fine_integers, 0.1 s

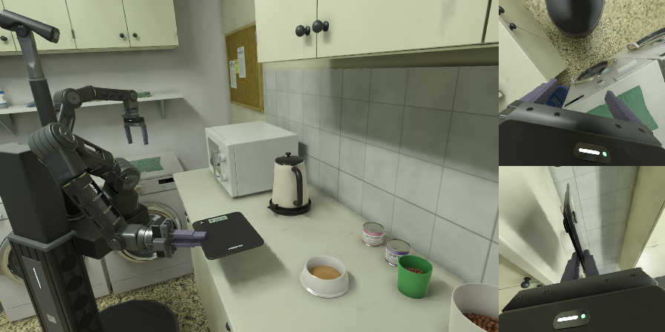R -64 -629 114, 28 -96 0, 0 0 100, 14. L 548 198 215, 0 0 -100, 0 100 0, 110. Camera -685 -1096 592, 85 41 -32, 41 -91 -6
-6393,-62934,11415,15608,2219,2303,1365,54785,19759,21547,3,-31398,-3,11000

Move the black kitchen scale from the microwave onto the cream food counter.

-7535,-62262,7551,15543,1983,2219,830,54796,19746,21536,0,-31408,1,11000
